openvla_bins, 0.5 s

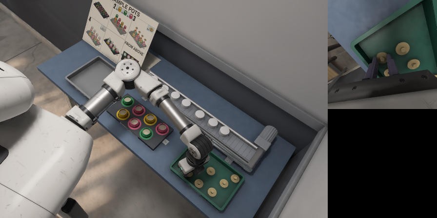R 102 250 1029, -8 57 82, 85 -39 36, 24. Base. Camera 1004, 8 -57 -82

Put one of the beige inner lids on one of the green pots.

128 125 124 128 128 128 1 128 128 128
